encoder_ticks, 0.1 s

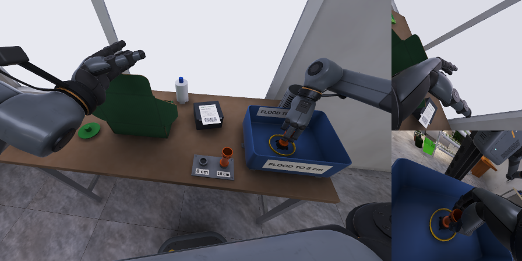R joints 49 87 -67 78 -57 99 43, 430 -402 106, -1 -1 -100, -73 69 1, 28, tips 16 23 123, 25 68 125, 6 68 124, -13 42 56. L joints 14 57 6 144 -142 52 -37, 493 90 406, 51 -85 14, -84 -47 26, 96, tips 17 13 122, 29 -106 123, 6 -107 125, -18 -107 121. Torso joints 582. Base. Camera 125 -10 570, 62 -8 -78, -13 -99 0
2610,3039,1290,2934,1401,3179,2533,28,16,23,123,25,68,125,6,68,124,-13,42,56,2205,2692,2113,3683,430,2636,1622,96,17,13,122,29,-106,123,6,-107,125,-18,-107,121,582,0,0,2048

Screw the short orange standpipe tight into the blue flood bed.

2528,3126,1310,3000,1536,3007,2724,14,18,39,120,24,59,123,6,60,122,-13,42,56,2205,2692,2113,3683,430,2636,1622,96,17,13,122,29,-106,124,6,-107,125,-18,-107,121,582,0,0,2048
